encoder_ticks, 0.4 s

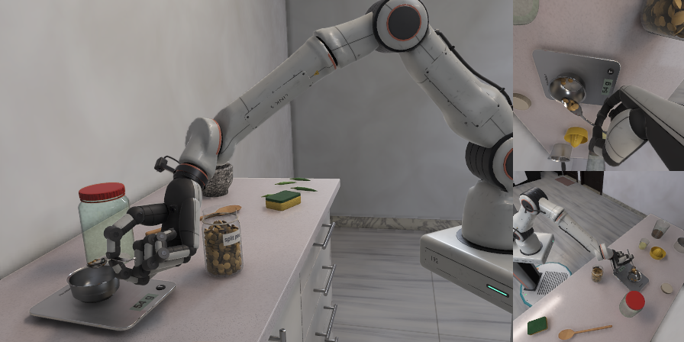R joints 19 34 90 51 48 90, 843 -90 119, 92 37 -10, -18 19 -96, 0, tips 27 56 154, 29 74 156, 9 64 89, -15 61 79, -31 59 73. Torso joints 526. Camera 882 684 430, -36 -90 -23, -92 39 -6
2262,2432,3071,2630,2592,3070,0,27,56,154,29,74,156,9,64,89,-15,61,79,-31,59,73,526

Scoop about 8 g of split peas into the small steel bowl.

2284,2477,3001,2631,2715,3190,0,31,70,147,29,60,148,9,64,89,-14,61,79,-30,59,73,526
